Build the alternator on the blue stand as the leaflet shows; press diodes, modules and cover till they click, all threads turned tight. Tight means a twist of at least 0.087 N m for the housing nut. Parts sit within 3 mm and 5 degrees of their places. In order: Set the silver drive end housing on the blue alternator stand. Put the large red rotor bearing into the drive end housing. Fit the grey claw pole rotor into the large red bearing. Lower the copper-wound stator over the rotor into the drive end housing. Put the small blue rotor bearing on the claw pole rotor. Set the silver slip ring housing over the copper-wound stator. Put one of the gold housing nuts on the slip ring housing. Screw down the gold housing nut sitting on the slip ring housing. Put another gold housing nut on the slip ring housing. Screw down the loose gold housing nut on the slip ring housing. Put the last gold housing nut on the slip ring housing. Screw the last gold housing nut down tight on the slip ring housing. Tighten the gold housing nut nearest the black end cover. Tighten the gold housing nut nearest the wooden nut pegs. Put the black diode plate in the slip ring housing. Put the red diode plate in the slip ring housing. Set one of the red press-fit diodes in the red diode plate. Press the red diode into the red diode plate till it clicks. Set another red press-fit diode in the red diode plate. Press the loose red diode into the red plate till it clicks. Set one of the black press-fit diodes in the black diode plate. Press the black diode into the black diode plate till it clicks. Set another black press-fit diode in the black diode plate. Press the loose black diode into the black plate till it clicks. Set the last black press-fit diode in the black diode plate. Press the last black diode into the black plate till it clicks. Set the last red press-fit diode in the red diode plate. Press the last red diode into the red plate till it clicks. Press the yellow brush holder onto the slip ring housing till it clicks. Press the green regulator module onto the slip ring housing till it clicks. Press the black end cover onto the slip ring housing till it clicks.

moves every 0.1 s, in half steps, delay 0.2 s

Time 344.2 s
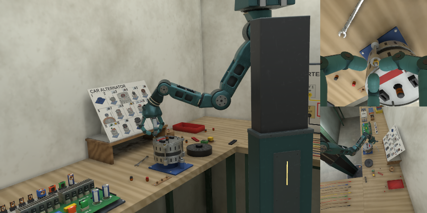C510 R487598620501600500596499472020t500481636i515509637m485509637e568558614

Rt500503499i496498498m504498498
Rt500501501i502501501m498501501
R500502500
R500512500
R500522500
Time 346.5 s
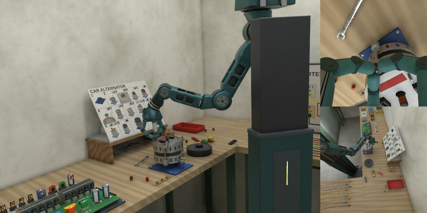C510 R487602620500600499596500472007t500493636i513508636m489506635e568558614

R501506504500508500500
R501506504502534499500m526485472
R501506504502558499500
R501506504502566499500
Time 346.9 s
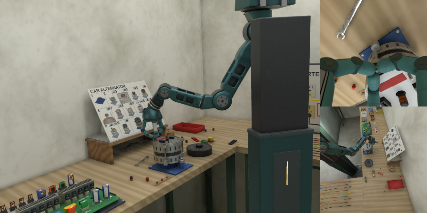C510 R487602620500600499594500466005t500494635i513507636m490506635e568558613

R503506503502568499500
R503506503500568500500
R503506503500570500500
R504508501499570498500
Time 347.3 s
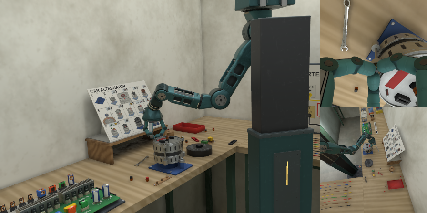C510 R487602620500600500568500426005t500494635i513507636m490506635e564555610

R504508501500562500500m527485470
R502508499500536500500
hold
R501508498501504502500
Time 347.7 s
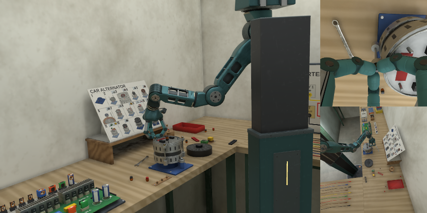C510 R488602621500600500529500404005t500495635i512507636m489506636e558551609

hold
Rm527485468
Rt500513488i480489482m520489481
R501502498t500503497i495497496m506497496
R499496498501490502500t500499500i501500500m500500501
R499492496501454502500t500498500i501501500m499501500
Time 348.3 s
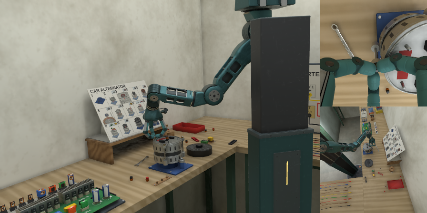C510 R488602621501600500528499404005t500494636i512507636m489506636e558551609

R499490496501420502500t500497500i502501500m498501500
R499494498501404502500t500497500i502501500m497502500
R500498500499404502500t500491500i505503500m495503500
R498504501498414501500i503502500m497502500
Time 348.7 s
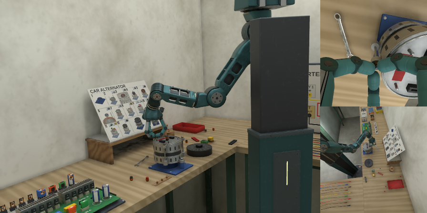C510 R488600620501600500564500423008t500492636i514508636m489507636e564556611

R498510501500434500500i501501500
R498512501501464502500t500497501i498499501
R500512500
Rm500500501
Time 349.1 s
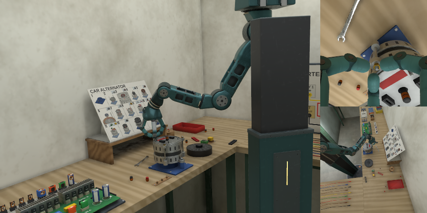C510 R487602620500600500595500470019t500484636i517510636m485509636e569558614

R504508501m499501502
R502508501m498501503
hold
Rt500504500i496498500m501500503
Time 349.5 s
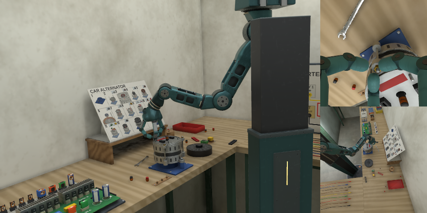C510 R487602620499600499596501472017t500483637i515509637m487508634e569558614

R502508501501500498500t500505500i495497500m502499502
Rt500505500i498499500m502499502
Rt500505500i500500499m503498501
R502508499t500505500m499501501
Rt500505500
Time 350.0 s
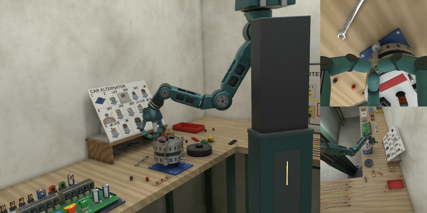C510 R487602620499600499596500472010t500488637i513507637m489507635e569558614

Rt500505500
Rt500503498i495497497m503498499
Rt500510491i483490487m515491489
Rt500517482i475485474m524486476
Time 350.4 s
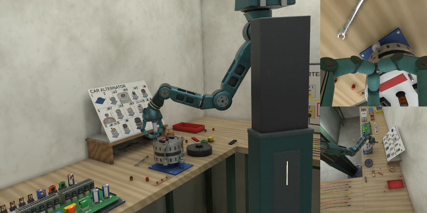C510 R487602620499600499596500472007t500494636i514508636m489506635e569558614

R502506501502508499500t500519481i472484469m527485471
R501506502502528499500
R503506503501544498500t500518481
R503506503501552498500
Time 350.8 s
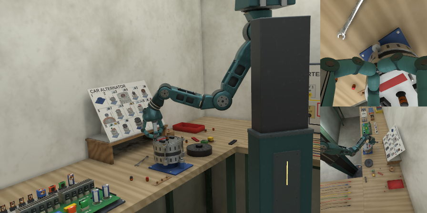C510 R487602620499600500595501468005t500495635i513508636m489506635e569558613

R503506503501554498500
R502506501500554500500
R504506501500554500500
R504506501502554499500
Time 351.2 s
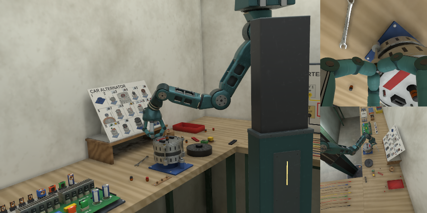C510 R487602620500600500577500436005t500495635i513508636m489506635e565556611

R504506501501546498500
R504506499500528500500
Rt500518482i472484468m527484469
R503508497501506502500
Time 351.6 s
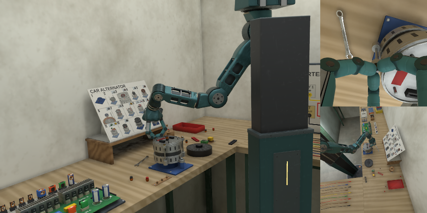C510 R487602621501600500552499415005t500495635i513507636m489506635e561554610

hold
R503506497t500512489i479488481m520488481
R503500497t500503497i494497496m506497496
R503494497501496502500t500499500i501500500m500500501
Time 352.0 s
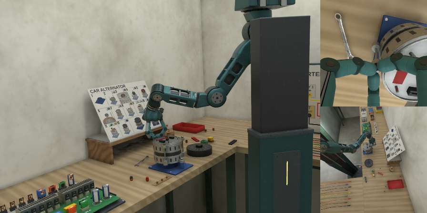C510 R488602621501600500551499414005t500495635i513507636m489506635e561554610

R501490498501468502500t500498500i501501500m499501500
R501490498501440502500t500498500i502501500m498501500
R501494498501428502500t500497500i503502500m497502500
R499500498500430500500t500490500i505503500m495503500
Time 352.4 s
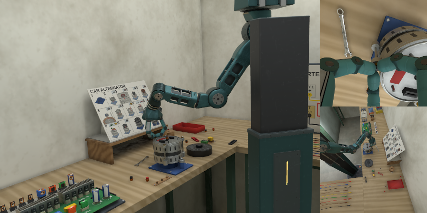C510 R487601620500600500570500429007t500494636i514508636m489506636e564556611

R498504501500436500500i503502500m496502501
R498508501498450501500t500492501i501500500m498501501
R498512501498474501500i498499500
R501514502500492500500
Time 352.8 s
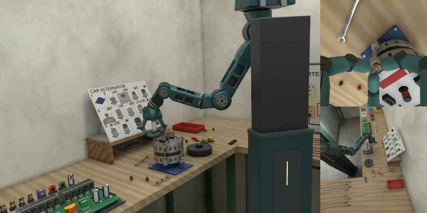C510 R487601620500600500595500468020t500484636i517510636m485509636e568558613

Ri498499500
R504508501
Rm499501502
hold
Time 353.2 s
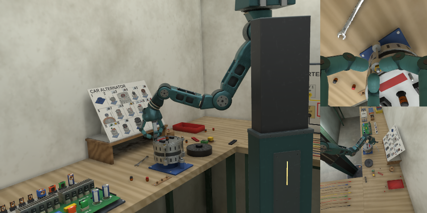C510 R487602620500600500596500472018t500483637i515509636m486508635e568558614

Rt500504500i497498500m501499502
Rt500505500i496498500m502499502
Rt500505500i496498500m502499502
Rt500505500i500500499m503498502
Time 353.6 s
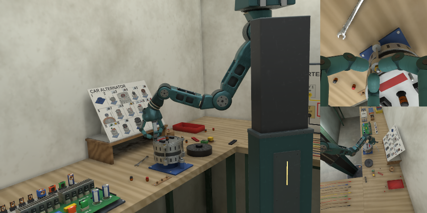C510 R487602620500600499596500472014t500485637i514508637m488507635e569558614

Rt500505500i501500500m499501502
Rt500505500
R502508501t500505500m498501501
Rt500501499i498499499m501500500
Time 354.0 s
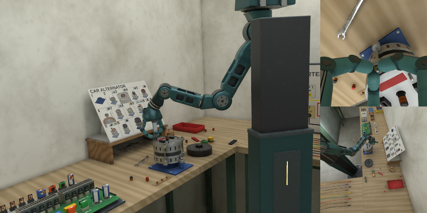C510 R487602620500600499596500472009t500491637i514508637m489506635e569558614

Rt500506494i489494492m509495494
Rt500513487i479488481m519489483
Rt500519480i471483468m527484470
Rt500519482
R502506501502510499500m527484471
R504506501502534499500
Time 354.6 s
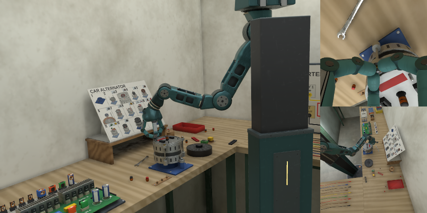C510 R487602620500600499596500472006t500495634i514508637m489506635e569558614

R507506502502556499500t500517482
R509506502499568498500
R508506500499570498500
R508506500502570499500
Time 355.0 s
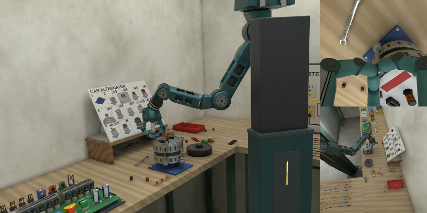C510 R487602621499600500584500446005t500497634i514508636m489506634e566557612

R510506497502570499500
R509506495500570500500
R507506494500562500500
R506508492500538500500t500514484i471484468m528485469
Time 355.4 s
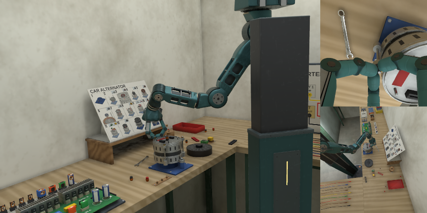C510 R487602622500600500548500412004t500498634i514508637m489506635e560553610

Rt500511487
R504508491502506501500
Ri473484469
hold
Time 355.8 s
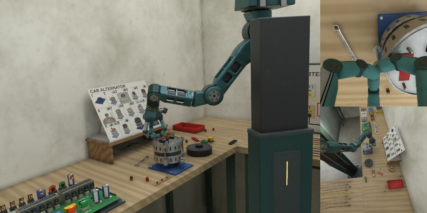C510 R488602622501600499528499404003t500501631i512507636m488507636e558551609

R504506491t500508492i480489481m521488481
R503500489t500502498i495497496m506496496
R503496489501492502500t500499500i501500500m500500501
R501492487500454500500t500498500i501501500m499501500
R501490489500420500500t500497500i502501500m498501500
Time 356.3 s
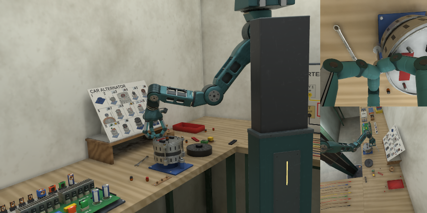C510 R488602622500600500529500404003t500501631i513507637m488507636e559552609

R500492492501404502500t500499499i503502500m497502500
R499498496501404502500t500491500i506503500m495503500
R498504501501416502500t500487503i504502500m497502500
R499510502501434502500t500488504i501501500m499501500
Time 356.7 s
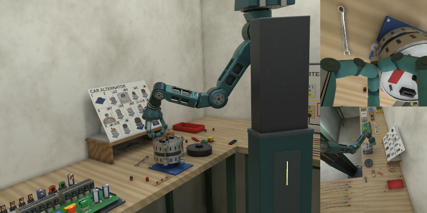C510 R488600620501600500577499437008t500497632i515509637m486508636e566557612

R499512502500464500500t500493503i498499500m501499500
R501512502i497498500
Rt500498501m502499501
R504508501500500500500
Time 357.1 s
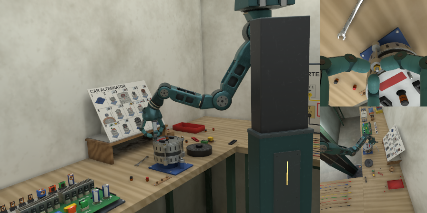C510 R487602620500600500596500472019t500484636i517510637m484509636e568558614

R502508501m500500502
hold
Rt500504500i496498500m501499502
Rt500505500i495497500m502499502
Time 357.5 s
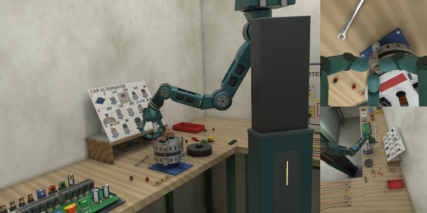C510 R487602620499600500596500472017t500483636i515509637m487508635e569558614

Rm503498502
Rt500504500i500500499m503498501
R502508499t500504500i500500499m499501501
Rt500504500
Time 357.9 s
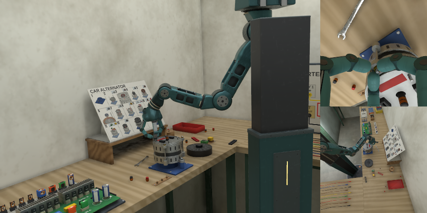C510 R487602620499600500596501472011t500487636i513507638m489507636e569558614

R502508501t500504500
Rt500505500
Rt500500499i498499498m500500501
Rt500505495i489494492m509495494
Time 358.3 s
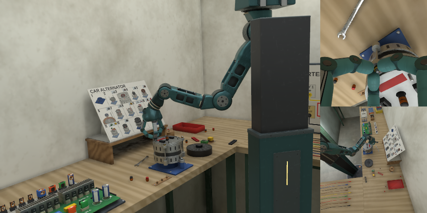C510 R487602620499600500596501472008t500492636i513508637m489506635e569558614

Rt500513487i479488481m519489483
Rt500520481i471484468m527485471
Rt500519482
hold
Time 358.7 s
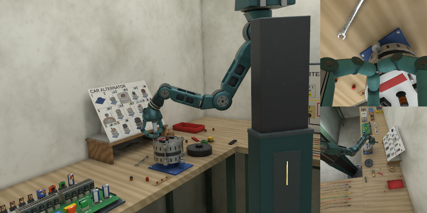C510 R487602620499600499596500472006t500495634i513508636m489506635e569558614

R502506501501508498500
R503508503501526498500
R503506503502544499500
R505506503502552499500
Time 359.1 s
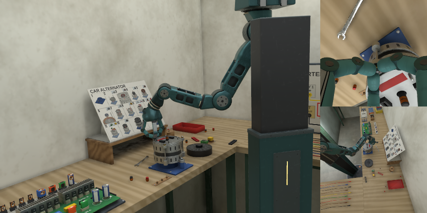C510 R487602620500600499593500464006t500495634i513508636m489506635e568558613

R505506503500554500500
R504506501499554498500
R504506501501554498500
R504506501502554499500
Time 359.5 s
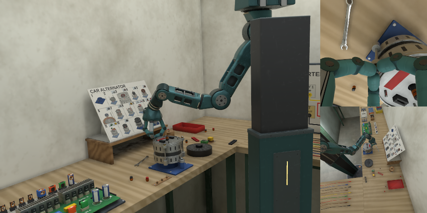C510 R487602620500600499574500433005t500495634i513507636m489506635e565556611

R504506501502548499500
R504506499500530500500
R502508499
Rm527484469
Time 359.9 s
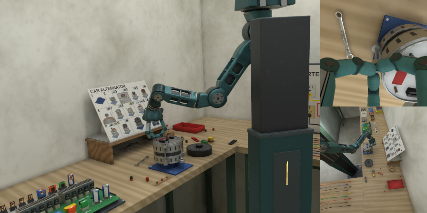C510 R488602621500600500551500414005t500495635i512507636m489507636e562554610

hold
R502506499t500513488i479488481m520488481
R502500499t500503497i494497496m506497496
R502494499501496502500t500499500i501500500m500500501
R501492498501468502500t500498500i502501500m499501500
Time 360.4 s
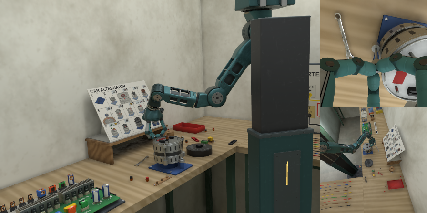C510 R488602621501600500551499414005t500495635i512507637m489507636e561554610

R501490498501440502500t500497500m498501500
R499492498501428502500t500496500i503502500m497502500
R499498498500428500500t500490501i504502500m495503500
R498504501500436500500i502501500m497502500
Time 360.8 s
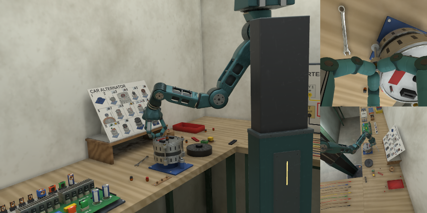C510 R488601620500600500575500434008t500493635i514508637m488507636e566557611

R498510501500450500500m499501501
R498512501500474500500i499499500
R502512499
R504510499
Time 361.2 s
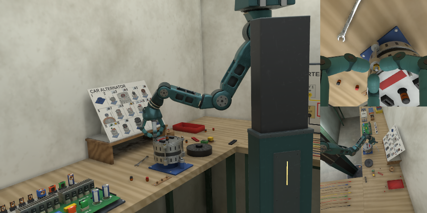C510 R487601620500600500596500470019t500484636i516509637m485509636e568558614

R504508501500500500500
R502508501
Rm498501502
Rt500503501i497498500m501499502
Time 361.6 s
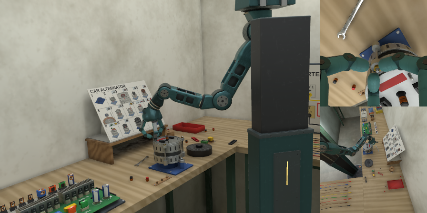C510 R487602620499600500596500472017t500483636i515509637m487508635e569558614

Rt500504501i496497500m502499502
Rt500505501m503499502
Rt500505500i499500500m503498502
Rt500505499m499501501
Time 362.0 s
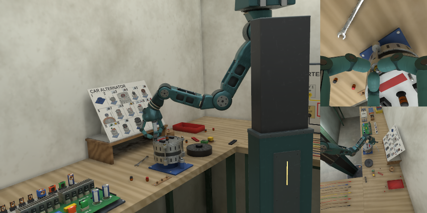C510 R487602620499600500596500472011t500487637i513508637m488507635e569558614

Rt500505500i500500499
Rt500505500
Rt500500499i497499498m501500500
Rt500505494i489493492m510494494
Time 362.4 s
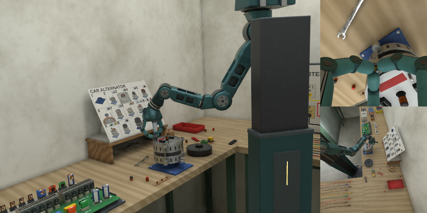C510 R487602620499600500596500472007t500493637i513508637m488507635e569558614

Rt500513487i478487481m520488483
Rt500520480i471483467m528484470
Rt500519482
R502508501502510499500
R503508503502534499500
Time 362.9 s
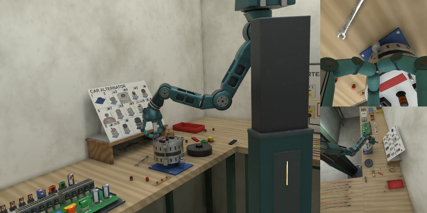C510 R487602620500600499596500472006t500495634i513508637m489507635e569558614

R503508503501558498500
R505508503501568498500
R505508503500570500500
R504506501500572500500
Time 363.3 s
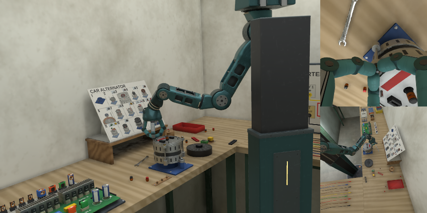C510 R487602620500600500581500441006t500495634i514508637m489506635e566557612

R506506498501572498500
R507506496501570498500t500515484
R507506494500562500500t500511489m529484468
R504508493501538502500
